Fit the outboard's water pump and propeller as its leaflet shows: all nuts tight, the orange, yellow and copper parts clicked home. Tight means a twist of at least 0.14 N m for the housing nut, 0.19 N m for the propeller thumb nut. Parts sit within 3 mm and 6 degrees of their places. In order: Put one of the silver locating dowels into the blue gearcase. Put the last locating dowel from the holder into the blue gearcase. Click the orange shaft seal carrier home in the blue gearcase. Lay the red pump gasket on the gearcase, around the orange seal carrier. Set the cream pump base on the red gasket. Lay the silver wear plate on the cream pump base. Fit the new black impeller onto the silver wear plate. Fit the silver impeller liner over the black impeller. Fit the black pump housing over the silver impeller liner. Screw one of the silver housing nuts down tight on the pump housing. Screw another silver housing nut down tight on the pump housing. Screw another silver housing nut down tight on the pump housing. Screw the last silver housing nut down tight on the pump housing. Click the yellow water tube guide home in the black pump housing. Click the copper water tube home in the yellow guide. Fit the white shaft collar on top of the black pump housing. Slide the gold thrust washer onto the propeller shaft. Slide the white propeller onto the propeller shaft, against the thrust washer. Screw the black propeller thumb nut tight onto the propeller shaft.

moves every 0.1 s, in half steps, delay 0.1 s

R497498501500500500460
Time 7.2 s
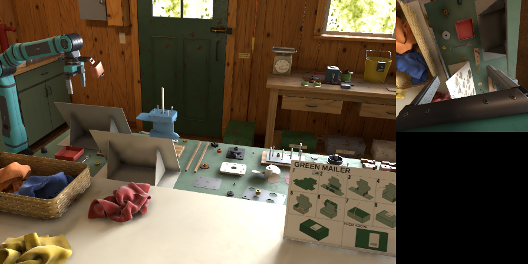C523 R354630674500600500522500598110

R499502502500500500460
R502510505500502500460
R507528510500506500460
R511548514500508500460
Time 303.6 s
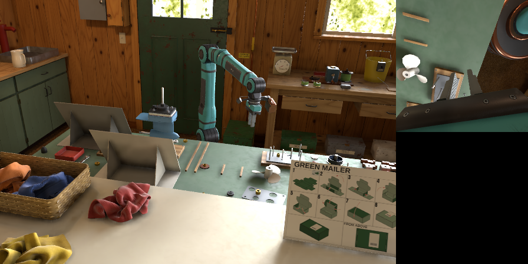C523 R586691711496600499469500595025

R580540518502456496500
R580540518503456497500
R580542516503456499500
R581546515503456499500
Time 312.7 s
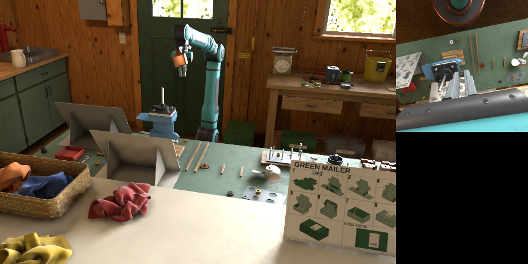C523 R481624728503600497597497476012

R438498501500542500500
R441500500500542500500
R445504501502542501500
R447508500502542501500
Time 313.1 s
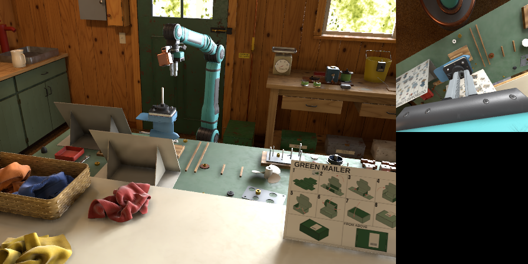C523 R470624728503600497587496450012

R452510500502542501500
R456512500500544500500
R459516499500544500500
R461520500502542501500
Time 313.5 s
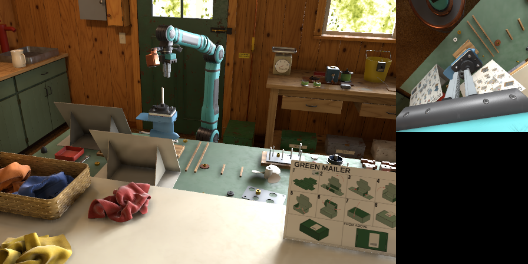C523 R461627727502600497569496428012

R463524499502542501500
R468528499502542501500
R470532498500542500500
R475536497502542501500
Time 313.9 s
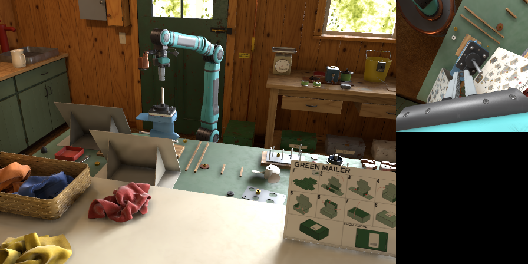C523 R454632727502600498546497411012

R479538497502542501500
R484544497502542501500
R486546496502542501500
R491552496502542501500
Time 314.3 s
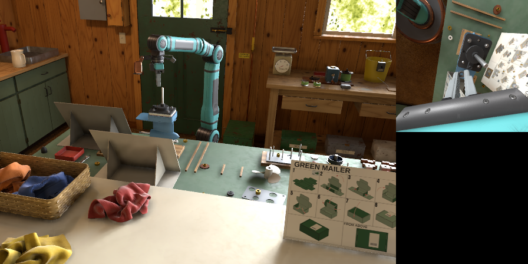C523 R450641726501600498520498402012

R494554495502542501500
R497554497502538501500
R499550497500534500500
R502544496500530500500
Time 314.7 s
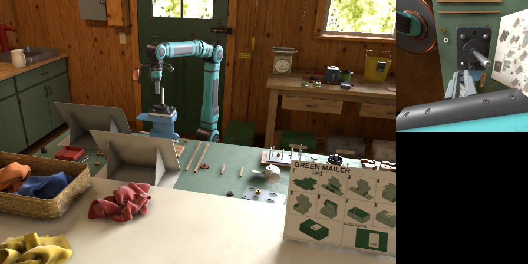C523 R449651725501600499495499400012

R502538496499526502500
R503528499501520503500
R502522501502514501500
R502514501500510500500
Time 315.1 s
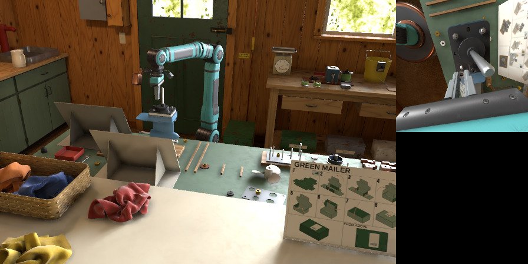C523 R449657724500600500480500402012

R499510502
R499508502
R498506504
R498506504
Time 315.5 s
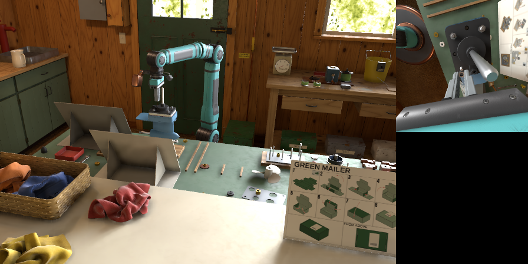C523 R449660724500600500478500402012

R498506504
R498506504
R498506504
hold
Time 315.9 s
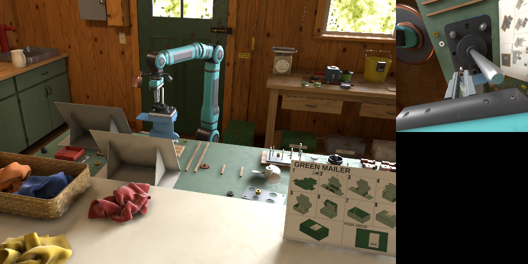C523 R448661724500600500478500402012

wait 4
R504498502
R504498500
hold
hold
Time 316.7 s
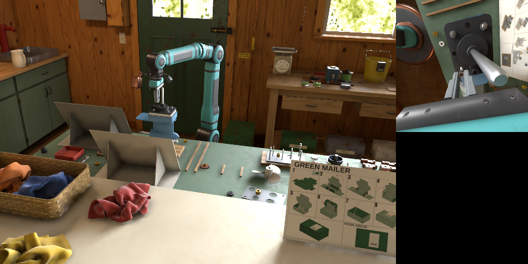C523 R448662724500600500478500402012

hold
R501500503500498500500
R501502503500494500500
R502506501500488500500
R502510501500482500500
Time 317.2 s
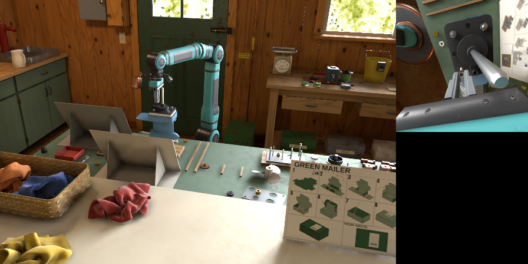C523 R448662724500600500480500402012

R502514501500480500500
R502514501500480500500
R502512501500482500500
R502510501500482500500
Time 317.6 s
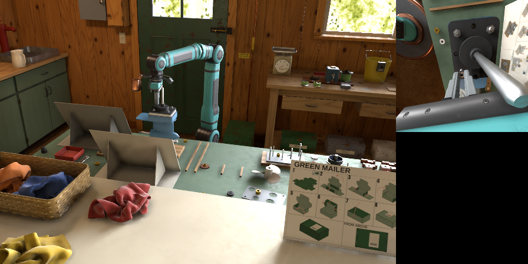C523 R448665724500600500493500400012

R502510501500484500500
R502508501500486500500
R502506501
hold
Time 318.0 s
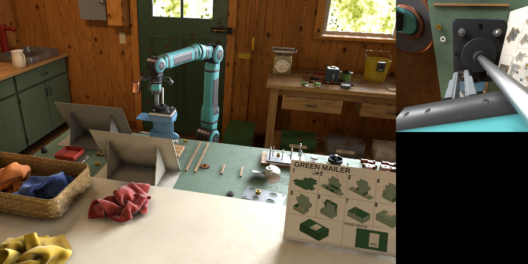C523 R448667724500600500503500400012

R504502502500510500500
R504502502500530500500
R503502503500568500500
R505502504500602500500
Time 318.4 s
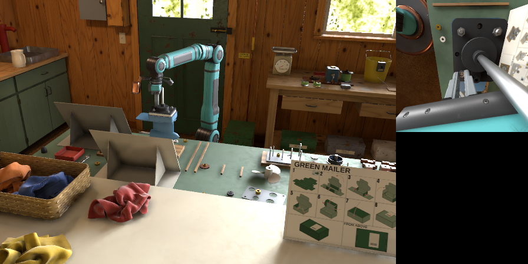C523 R448667724500600500492500400012

R505502504500622500500
R505502504500628500500
R505502502500628500500
R505502502500628500500
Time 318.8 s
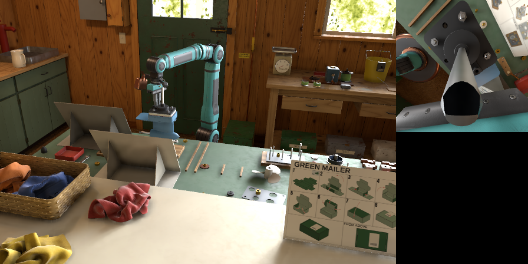C523 R448667725500600500424500435012

R505502502500628500500
R506502501501624498500
R506500501499596497500
R504500500498564499500
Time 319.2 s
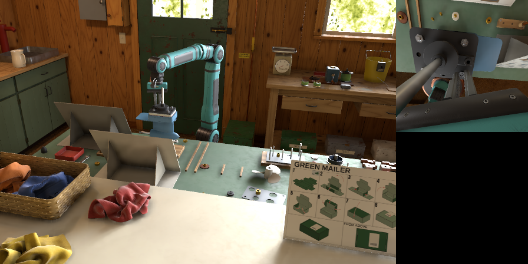C523 R449667725500600500400500509012

R504500500498532499500
hold
hold
hold
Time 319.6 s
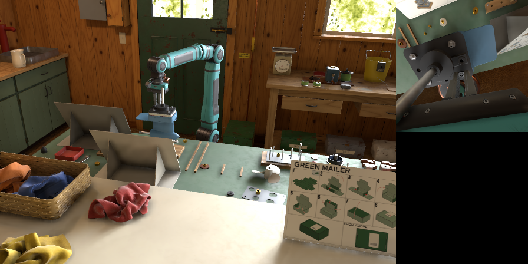C523 R449667725500600500404500529012

R503498503500486500500
R503498503500468500510
R500496504500434500505
R498496504500404500500
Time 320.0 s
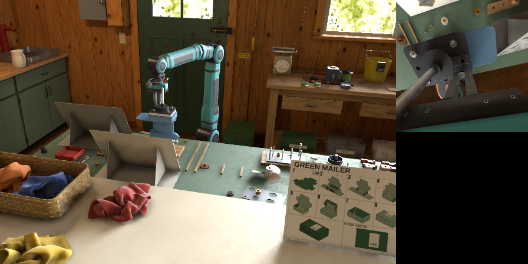C523 R449667725500600500401500516021

R497496501500382500500
R496498498500374500500
R498498499500372500500
R498498499500372500500
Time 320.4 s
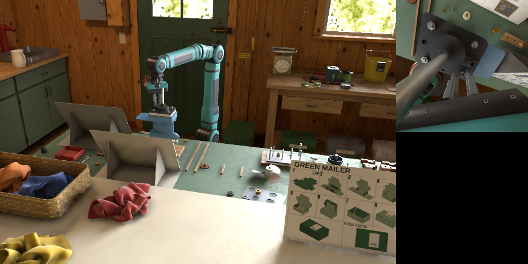C523 R448667725500600500417501444017

R498498499499374502500
R499498497499376502500
R501498498500402500500
R503498499500436500500
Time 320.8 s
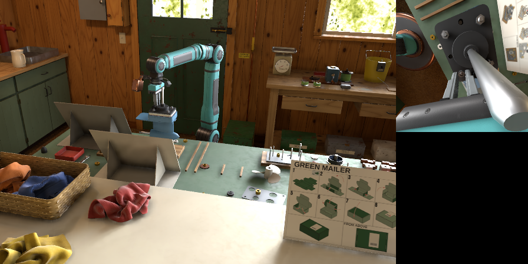C523 R448667724500600501484501401017

R502498501498482499500
R504498502497522501490
R503498503500566500500
R504498506500602500500
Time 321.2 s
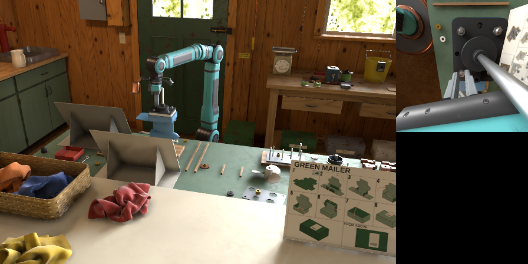C523 R448667724500600500492500400013

R504498506500622500500
R506498507500628500500
R506498505500628500500
R507498503500628500500
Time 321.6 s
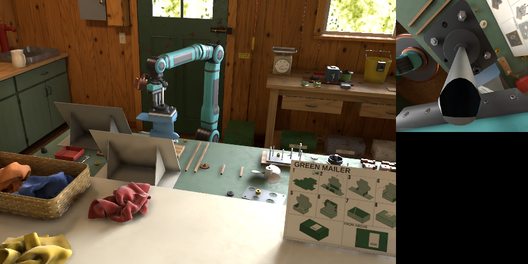C523 R448667725500600500424500435013

R507498503500626500500
R507498503501622498500
R506498501501598498500
R506498501501568498500
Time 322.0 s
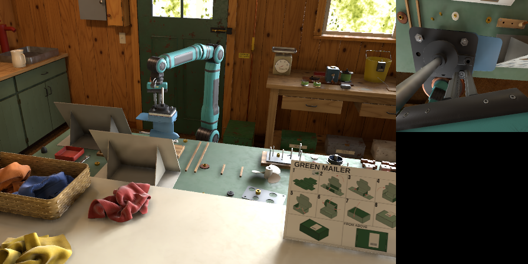C523 R449667725500600500400500510013

R504498502498524499500
R502498501498486499510
R499498502500442500504
R499498502500406500500
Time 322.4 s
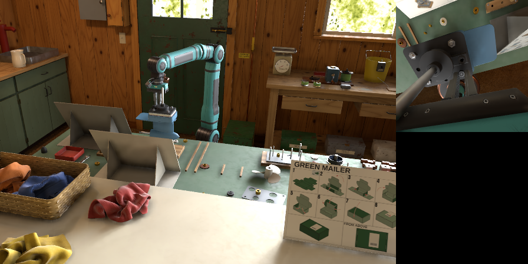C523 R449667725500600500402500521022

R497496501500384500500
R497496501500376500500
R498498499500372500500
R498498499500372500500
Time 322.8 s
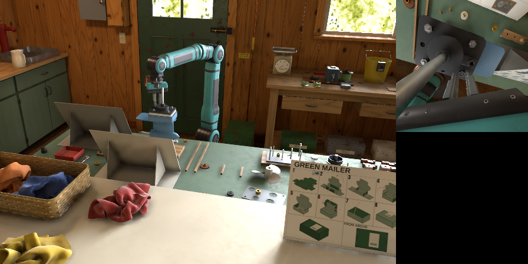C523 R448667725501600500414501450017

R498498499499372502500
R499498497499374502500
R501498498499394502500
R503498499500426500500
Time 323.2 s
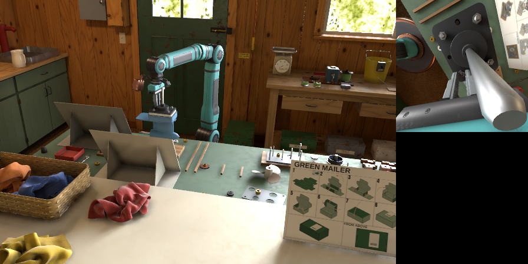C523 R448667724500600501479501402017

R502498501498470499500
R502498501498510499490
R503496503500556500500
R502496505500594500500
